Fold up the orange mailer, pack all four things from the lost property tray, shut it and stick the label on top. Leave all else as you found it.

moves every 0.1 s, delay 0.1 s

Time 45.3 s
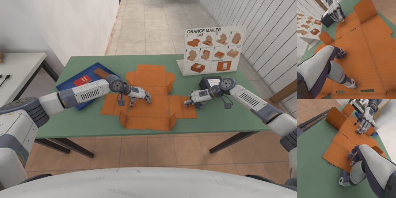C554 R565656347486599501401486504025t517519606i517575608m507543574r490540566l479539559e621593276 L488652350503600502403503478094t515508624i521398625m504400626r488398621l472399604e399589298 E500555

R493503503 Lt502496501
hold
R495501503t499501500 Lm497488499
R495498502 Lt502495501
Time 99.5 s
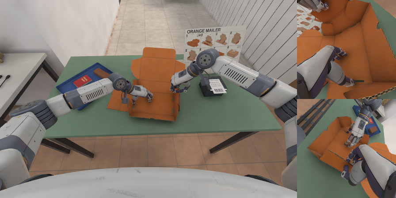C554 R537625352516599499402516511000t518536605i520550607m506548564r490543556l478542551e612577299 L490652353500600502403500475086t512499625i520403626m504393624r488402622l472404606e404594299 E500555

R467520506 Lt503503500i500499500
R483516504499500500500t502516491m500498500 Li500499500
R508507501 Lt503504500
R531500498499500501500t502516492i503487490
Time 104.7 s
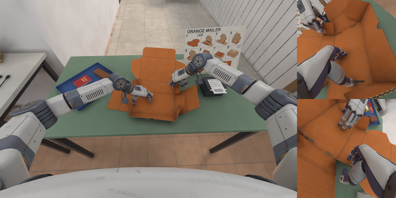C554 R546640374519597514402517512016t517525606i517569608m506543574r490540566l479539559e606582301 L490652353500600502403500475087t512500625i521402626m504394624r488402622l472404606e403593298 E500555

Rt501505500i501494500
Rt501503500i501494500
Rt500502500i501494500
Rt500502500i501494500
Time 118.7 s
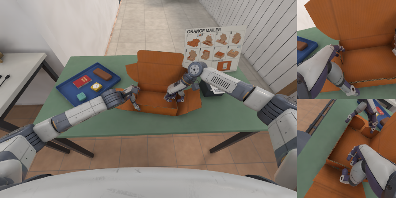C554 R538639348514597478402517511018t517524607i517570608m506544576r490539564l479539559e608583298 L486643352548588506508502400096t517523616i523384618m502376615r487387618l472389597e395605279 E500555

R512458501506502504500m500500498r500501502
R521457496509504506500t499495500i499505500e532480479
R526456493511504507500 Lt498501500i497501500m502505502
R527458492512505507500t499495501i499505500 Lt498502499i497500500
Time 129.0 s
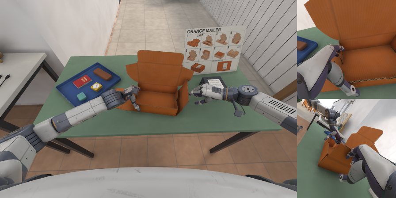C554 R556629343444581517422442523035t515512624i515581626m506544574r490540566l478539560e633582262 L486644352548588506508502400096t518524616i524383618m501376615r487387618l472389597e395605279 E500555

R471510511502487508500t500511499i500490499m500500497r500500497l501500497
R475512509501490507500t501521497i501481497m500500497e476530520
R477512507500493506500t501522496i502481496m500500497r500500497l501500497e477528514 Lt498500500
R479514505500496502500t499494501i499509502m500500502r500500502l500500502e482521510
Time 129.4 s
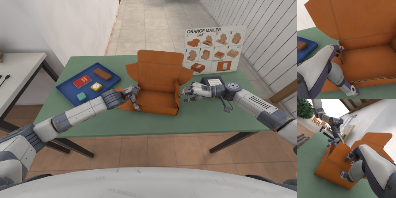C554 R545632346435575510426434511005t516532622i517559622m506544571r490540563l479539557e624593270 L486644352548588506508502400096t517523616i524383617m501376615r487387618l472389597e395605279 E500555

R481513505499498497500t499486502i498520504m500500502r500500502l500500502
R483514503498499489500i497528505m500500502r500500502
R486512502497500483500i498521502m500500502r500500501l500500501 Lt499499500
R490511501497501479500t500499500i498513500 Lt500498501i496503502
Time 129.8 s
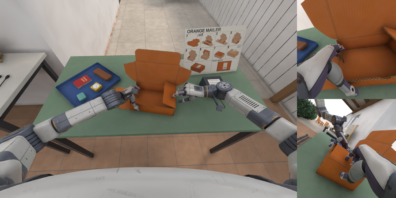C554 R540635347440580507421440510028t515518624i515579626m506544573r490540565l479539559e621595272 L486644352548588506508503400096t515523616i525382617m499376614r487387618l472389597e395605279 E500555

R494508502497501479500t500502500i500502500m500500501
R496507502497500479500i501491500
R497507502497500479500t500504500i501489500
R498509501497500478500t500502500i501498500 Lt500501500i496503501
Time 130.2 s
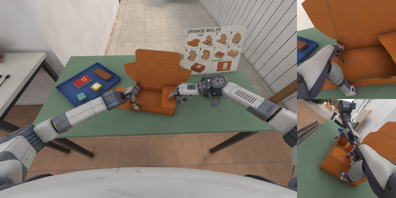C554 R538639347467594504407466512027t515520624i514582625m506543574r490540566l479539559e622587280 L486644352548588507508503400096t515522617i525381617m499376614r487387618l472389597e395605279 E500555

R499509501498500479500t500506499i501496500m500500498r500501499l500500499e497481519 Lt500502499
R501507501498500486500m500500497r500501498l500501498 Li497502501m505505503
Li497501500
Rm500500498r500500498
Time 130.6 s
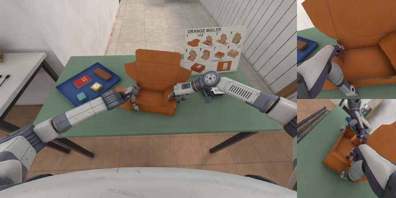C554 R539640347485599502402485513021t515526623i515581625m506544572r490541564l478540558e621582285 L486644352548588507509503400096t516524616i525382617m499375615r487387618l472389597e395605279 E500555

Rl501500499 Li496502501
Lt499497501i496503501m505506502
Lt499496502i496504502m505507503
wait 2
Lt500499501i497502501m505506503
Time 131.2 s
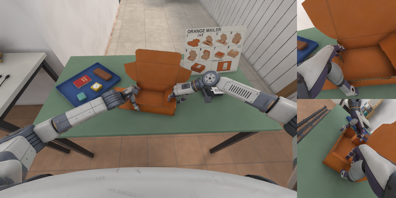C554 R539640347485599502402485513021t515526623i515581625m506544571r490541563l479540557e621582285 L486644352548588507509503400096t515523617i524383617m499375614r487387618l472389597e395605279 E500555

hold
Rt500504500i500493500 Lt500500499
Lt500499500m503505503r500501501l500501501
Rt500504500i500493499 Lt499500500
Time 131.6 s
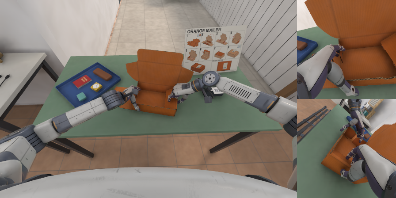C554 R539641347485599502402485513017t515528623i515578626m506544571r490541563l479540557e621582285 L486644352548588506508503400096t516523616i524383618m501377615r487387618l472390598e395605279 E500555

Rt501504500i501493499 Lt499501500
hold
Rt501505499
R499502501500500499500t500505499i500493499
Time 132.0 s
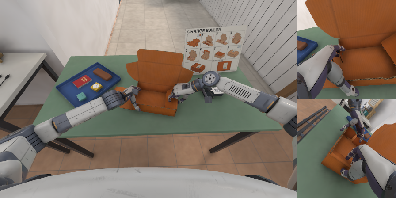C554 R539641347486599502402485513016t515529624i515577625m506544571r490541563l479540557e621582285 L486644352548588507508503400096t516524616i524383618m500377616r488388619l472390598e395605279 E500555

R494505503499501493500m500500499l500500499
R488509506498501486500t500503500i500495500r500500499
R484514508497502482500t500501500i500499500
R484518507497502481500t500502499i500504500m500500501r500500501l500500501
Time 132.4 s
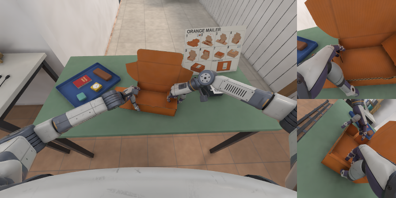C554 R537643348500600500401500514021t516523625i515574625m506544570r490540562l479540556e616580291 L486645352548588507508503400096t515524616i524383618m500377616r488388619l472390598e395605279 E500555

R488520505498501486500i500504500r500500501
R492520502499500492500t499506499i500499500m500500504r500500504l500499503
R497516501t500517497i501488499m500500502r500500502l500500502
R499509500t502529493i502477496m500500499r500500499l500500499
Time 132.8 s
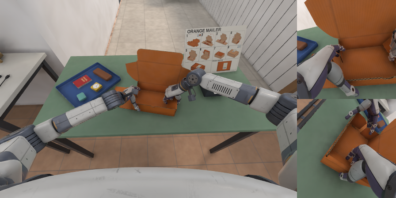C554 R535649349514599498402514515027t515517625i515575625m506544573r490540565l479539559e611581296 L486645352548588506508503400096t515524616i524383618m500377616r488388619l472390598e395605279 E500555

R500506500t504541487i504470491m500500497r500500497l501500497 Lt500501499m504505502
R499504500t504538487i503478493m500500497l501501497
R499503500t503536486m500500497r500500497l501501498
R499503500i500498500m500500497r499500497l500500498 Lt500499501
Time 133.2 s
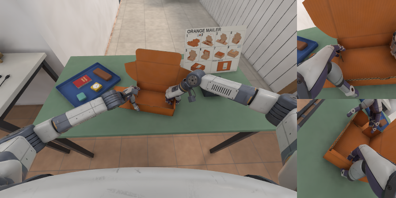C554 R536650349515599498402515515001t516531623i518550619m506544569r490542563l479540556e612581296 L486645352548588507508503400096t515525615i525383618m499375615r488388619l472390598e395605279 E500555

R499502500t504531487m500500497r499500497l500500498 Lt500497502i496502501
R500503500t504529488m500500497r500500497 Lm505507503
R500503500t504529488m500500497r500500497l500501498
R501503500t504530487m500500497r500500497 Lt501500500
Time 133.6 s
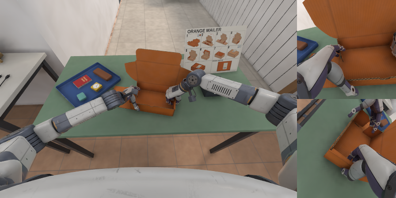C554 R537650349516599498402516514001t516532623i518551620m506545567r490544562l479541555e612581296 L486645352548588507508503400096t514522617i525384618m499376615r488388619l472390598e395605279 E500555

R501502500t504531486m500500497r500500497l500501498 Lt501501499i496501500
R502502500t505530487m500500497r500500497
Rr500500498l500500498 Lt500501499m504506502
R502501500r500500498l500500498
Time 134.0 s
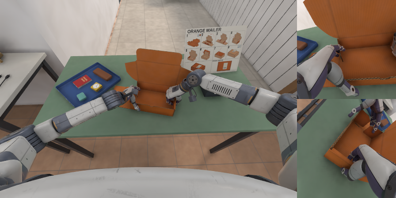C554 R537650348516599497402516514001t517533623i518551620m506546566r490545561l478542553e612581295 L486645352548588506508503400096t516524616i524384618m500376615r488388619l472390598e395605279 E500555

R501500500501501504500 Lt499501500
R501498500501502505500t504530486m500499498 Lt499500501
R500496500501502507500 Lt500499501i497501501
R500495501502502507500t504529487 Lm504506503
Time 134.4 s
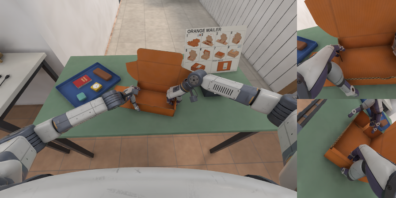C554 R538650348514599497402514514002t517532623i518551620m506547565r490546560l478542553e613581294 L486645352548588506508503400096t515524617i524384618m500376615r488388619l472390598e395605278 E500555

R500495501t504529488i500498500 Li497499500r500493495l500494495
Rt503530487 Lt500501499i497498498
Rt503532486 Li496498498m504507503
Ri500498499 Lm505508503
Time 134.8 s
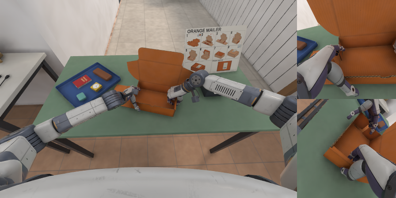C554 R538649348512599498402512514002t519532623i518551621m506547565r490546560l478543552e614581293 L486645352548588506508502400096t515524616i524383617m500376615r487381614l472385594e395605278 E500555

Rt502530486 Li495498498m505510504
Rt502530487 Lm506511504
Rt502530486 Li494497498m506512504
Rt502531486i500499499 Lm507514505
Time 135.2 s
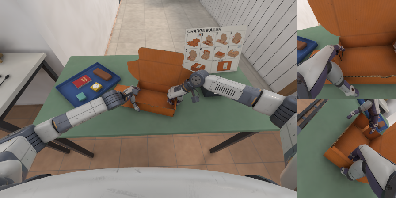C554 R538649348512599498402512514002t519532623i518551620m506547565r490546560l478543552e614581293 L486645352547588506508503400096t515525616i523384617m500376615r487381614l472384593e395605278 E500555

R499500501501503503500 Li494496498m507515505
R499503499500505501500t502530487i500499500 Li493496498m507516505
R500506497500507500500 Lt499500500m508517505
R500509497500508499500t503532485e503499498 Lm508518505
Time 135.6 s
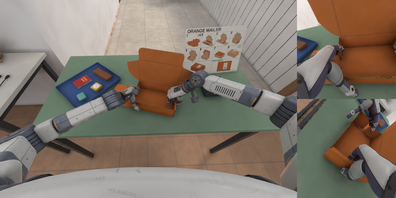C554 R538650348514599498403514518002t518532623i517552621m506547565r490546560l478543552e614581293 L486645352547588506508503400096t515525616i523383617m500376616r487381614l472384593e395605279 E500555

R500511496499506496500t503530486r500499499l500499499 Li492497497m509519505
R498513497497504491500t503529487 Lm509520506
R497512497497503491500t503530486m500499499r500499499 Li492496497m510521506
R498510498498502497500t501526489i502490495m500499499r500499499 Lm510522506
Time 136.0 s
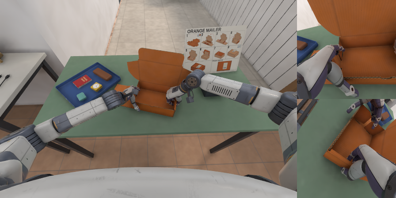C554 R538650348523597496405524522001t518534623i517553621m506546563r489545558l478542551e612579296 L486645352547588506509503400096t515525616i522384618m500377616r487381614l472384593e395605279 E500555

R498506498t501523491i502491496 Lt501500500i492494496m510523506
R499504498500500504500t500521493i501493497 Li491494496m511523506
R499502498500500504500t500511497i500497499 Li491493495m511524505
R500501498501500504500t500501499i499501500m500501500r500500501 Lm511525506
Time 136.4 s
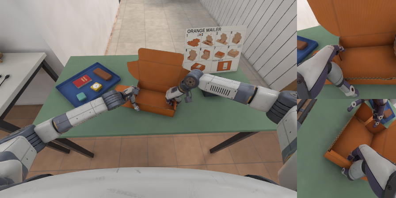C554 R538651347523597495405524522001t517532623i517552621m506546563r489545558l478542551e612579296 L486645352547588507509503400096t515525616i522384618m500377616r487381614l472384593e395605279 E500555

R500494498501501504500t501501499i500501500m500501500r500500501 Li490492494m512526505
R501486498501500505500t500501500i499506503m500499503r500499502l500499502 Lm512527505
R503478499502500509500t498505500i499508504m500497511r501495507l501497508 Lt500499501i490491494m512527505
R505476499503500513500t499514498i500501501m500497508r500496504l501498506 Li490491494m512528505
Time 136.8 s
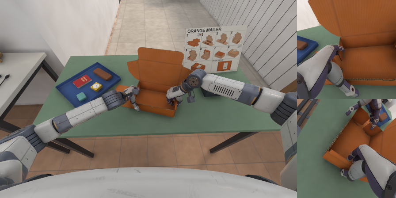C554 R538646346516599496404517523010t517526625i516558624m506544567r490543561l478540554e615578294 L486645352547588506509503400096t516525616i522384617m502378617r487381614l472384593e395605279 E500555

R506482499503501514500t500526493i502488496m500499502r500498500l501500502 Li490491494m512528505
R506490499502501512500t502537486i504478489m500500497r500500497l500501498 Lt498499500m511528504
R505496501502501511500t502535488i502487494m500500497r500500497 Lt497499500m510529504
R504498501503501511500t503542484i502490495m500500497r500500497l500500498 Li489492494
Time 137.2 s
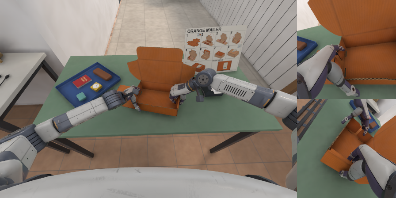C554 R540642345504600499403504522009t516522626i518546618m506546569r490544563l479541556e620578288 L487645352547588506508503400096t517525616i522382617m504379617r487381614l472384593e396605279 E500555

R503499502503502510500i501494498m500500497r500500497l500500498 Lt497499500m509530504
R502500502i501495497m500500497r500500497l500500498 Lt497498500
R502502503m500500497l500500498 Lt496498500m509531504
R501505503r500499498l500500498 Li488492493
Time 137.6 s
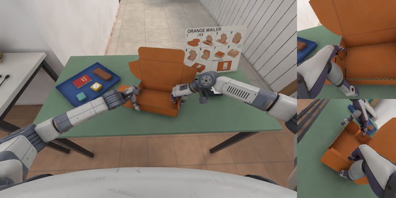C554 R540643345499600500402499521009t517522626i518545619m506547566r489546561l479543556e621579286 L487645352547588506508503400096t516524615i522382617m504379617r487381614l472384593e396605279 E500555

R501508502i501496498m500499498 Lt498499501m509532504
R501509502 Lt499500501
R501506501 Lt499500501m509532504
Li487489492
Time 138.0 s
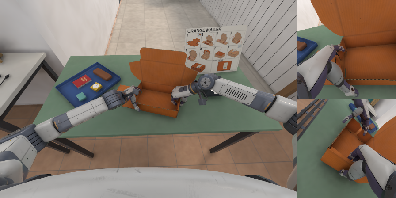C554 R541646345499600500402499521006t517525625i519544618m506547565r489546560l478544555e620581286 L487645352547588506508503400096t514525616i523384618m504379617r487381614l472384593e396605279 E500555

R500499502 Lm509533504
Li486488491
Ri500497499
Li485488491
R500499502 Lm509534504
R500500502t501537486i500500499 Li485488490
Rt500533488i499504501m500499498 Lt500498500m510534504
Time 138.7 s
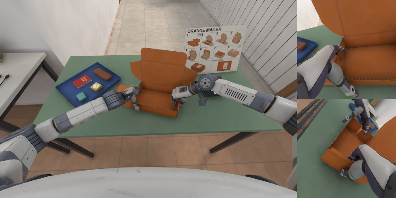C554 R541647345499600500402499521006t517525625i519544619m506547565r489546560l478544555e620581286 L487645352546588506508503400096t514525616i522383617m503379617r487381614l472384593e396605279 E500555

R500500502t500530490i499507503 Li484488490
Rt500529491r500499499
Rt500526492i500501500 Lt499499500
R500499501t497510499i498511505m500496511r501493507l501495505 Li483488489m510535504
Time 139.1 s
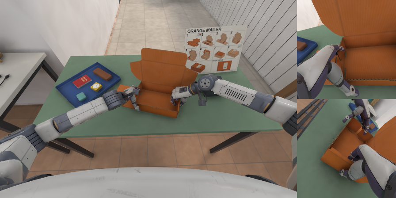C554 R540647346498600500402498522009t517524625i518550621m506547565r489546560l478544555e620581286 L487645352546588506508503400096t516524616i522383617m503379617r487381614l472384593e396605279 E500555

Rt497510498i498513504m500494510r501492508l501495506 Lt498499500
Rt496512497i498510503m500498512l500496506
Rt498515497r500497503l500500501
Rt498518496m500501507 Lt499500500i483486488m511535504
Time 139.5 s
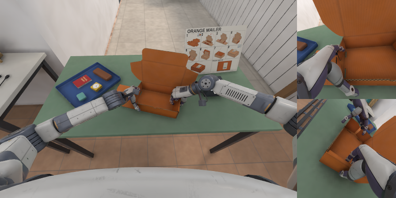C554 R540646346496600501403496523016t515521626i516562625m506543575r490540567l479538561e621581285 L487645352546588506508503400096t516524615i522384618m503379617r487381614l472384593e396605279 E500555

Rt498517496i499503500r500498501 Li482486488
Rt499518495l500500499
Rt499517495i500504500r500498500 Lt499501500
Li482486487m512535504
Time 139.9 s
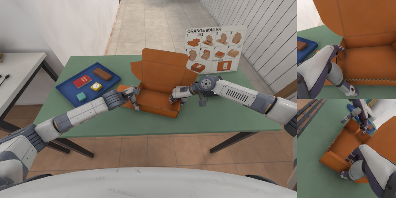C554 R540646346496600502403496523018t515521626i515565625m506545579r490540567l479539560e621581285 L487645352546589506508503400096t516524615i522383618m503379617r487381614l472384593e396605279 E500555

Rt498516495i500505500
Rm500499500r500499500 Lt498500501i481485487
R502502500m500498500
Rm499498499r500499499
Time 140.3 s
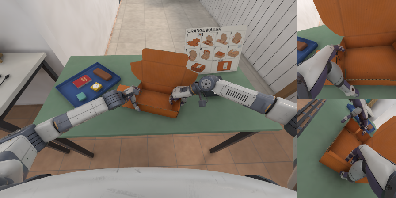C554 R540647346496600502403496523021t515521625i515569625m506545579r490540567l479539560e621581285 L486645352546589506508503400096t515525616i522383617m503378617r487381614l472384593e396605279 E500555

Rt499517495m499498499 Lt499499500i481486486
Rm500498498 Lt498499500
Rt500518496m500498498r501498499 Lm513536504
Rt500519496m500498497
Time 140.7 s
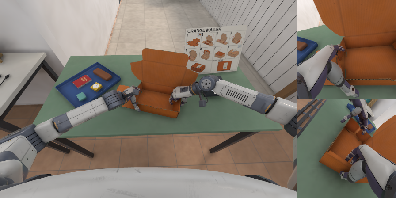C554 R540647346496600501403496523021t514521624i515570625m506544578r490540566l479539559e621581285 L486645352546589507508503400096t515525616i522383617m503378617r487381614l472384593e396605279 E500555

Rm500498497 Lt498498500i481485486
Rm500498496 Li480484486
Rt500520496m500498496 L499499500
L497491500
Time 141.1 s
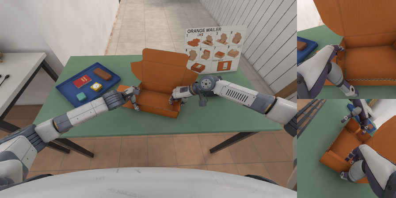C554 R541647346496600501403496523020t515521624i515570625m506544575r490540566l479539559e621581285 L487645352546589506508503400096t515524616i522382617m503378616r487381614l472384593e396605279 E500555

Rt500521495 L494479500e489487502
Rm501499499 L494467500t499499501m514536504e488483505
Rm501499500 L497461499t501499501i480486486r500501500e490483507
Rr500498500 L502461499500502498500t500499501e494486510
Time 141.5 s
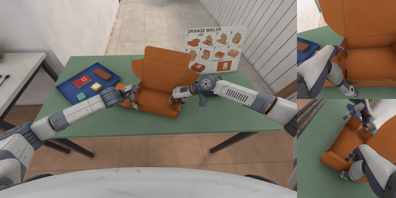C554 R541647346496600501403496523016t515525624i515570625m506543572r490540566l479539559e621581285 L485637351546589506508502400096t515525616i521382617m501378616r487381614l472384593e393601281 E500555

Rt499517496 L506463499501506499500i488492493m513522504r500504503l500503503
Rt499515496 L508475500502511500500t499492503i497501500m508509503r500506504l500506505
Rt499513496m499501501 L508486501503516501500t500483506i499506502m506508503l500505504
Rt499511497r500500501 L508496502503520502500t501490504i498504502m505507503
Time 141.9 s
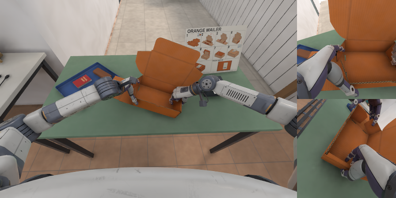C554 R541647346496600501403496523011t515530624i515570625m507542573r490539565l479539559e621581284 L487625351544590504499505400096t515521617i523387619m499378616r487386617l472389597e392595285 E500555

Rt499509497 L507499503504521503500t501498501i497499500m505505502
Rt500508498m500501501 L507500503505521504500
Rt500507498 L507501502505520505500t501500500i497499499m507506503r500501501l500501501
Rt500506498r499500501 L507500502504521505500t500498501i497501500m507507504
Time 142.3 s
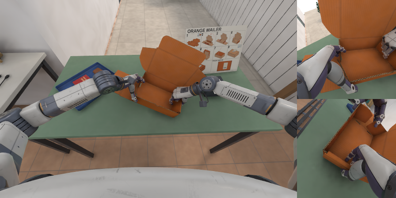C554 R541647346495600501403495524013t514529624i515571625m506543574r490539566l479539559e621581284 L489625352539592497472509404096t515516619i525389620m496378615r487388618l472390598e391591289 E500555

Rt500505499 L507501501504521505500t500497502i496502501m508507504r501501501l500502501
Rt499503499r500501500 L505500503505521505500t500496502i499503502m502504502r500501501l500502501
Rt499503499 L506501502505520505500t500494502i499504502m501503502r500502501l500502501
Rt498502499 L506500502505520505500t500501501i500500501m500507505r500505502l500504503
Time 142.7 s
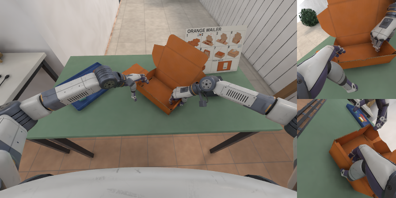C554 R541647346495600501403495524014t516528624i515571625m506545575r490540566l479539559e621581284 L491625353531595493447512416096t515512622i521391622m504386620r487389619l472392600e392586293 E500555

Rt498502499i500498500m500499500 L507499502504520505500t500499502i500504503m500510505r500505502l500504503e507487514
Rt498502499m500498500 L506499503504520505500t500502501i500501502m500510504r500504501
L506499503505520506500t500497501i500505502m500504501r500506501l500502501
Rt498503500 L506500502505520506500t500497501i500505501m500505500l500502501
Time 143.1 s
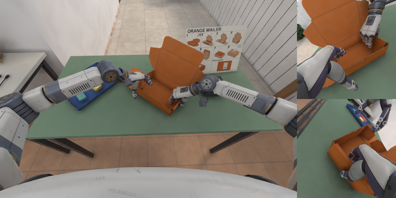C554 R541647346495600501403495524017t516525624i515570625m506544575r490540566l479539559e621581285 L493625354522597491426511434096t515512623i521394624m504396625r487395621l472396603e395582298 E500555

Rm500499499 L507500501505520505500t500493501i500505501m500505500r500505500l500504503
Rt498503500 L507500502504520505500m500505500r500504500
Rt497504499 L506500502505520506500t500494500m500505500r500504500l500505503
Rt497504499 L506499502505520506500r500503500
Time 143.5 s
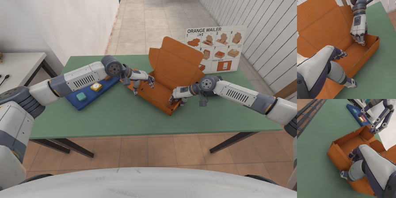C554 R541647346495600501403495524018t515524625i515570625m506543574r490540566l479539559e621581285 L496625354513599493410509457086t515504624i520405627m504402625r487401622l472402606e401580303 E500555

Rm501499500 L506500502505520505500t500496500i501501498m500504500r500504500l500503501
L507500501504520505500t500493501i500495499
L507501502504520505500t500497500i500494498m500503500r500503500l501500500
L508509503504517505500i500500499l500501500
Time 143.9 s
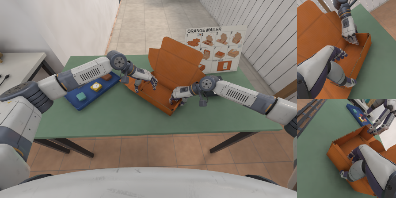C554 R541647346495600501403495524018t515524624i515570625m507543574r490540566l479539559e621581285 L498625355505600497402504483079t515498625i521401626m504406625r487406622l472405607e407579307 E500555

L510521505503512504500i500507499
Ri499500500 L511535505502507502500t500495500i500496499m500502500e519511504
Ri499500500m499500500 L510543506t500485500i500499500m500504500
Rt497504499i501500500 L506546504t500501500i500500499m500499500
